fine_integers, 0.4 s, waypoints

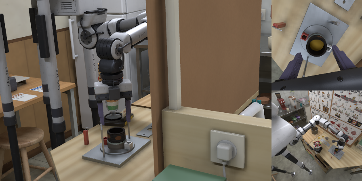R 538 -441 109, 0 0 -100, 84 54 0, 71. Base. Camera 1065 -1463 551, -39 87 -29, 92 39 -6
53753,-44123,10857,-15062,-27546,7,7073,0,0,0

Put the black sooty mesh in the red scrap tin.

53713,-44029,6405,-15055,-27534,12,7018,-16,-12,-1
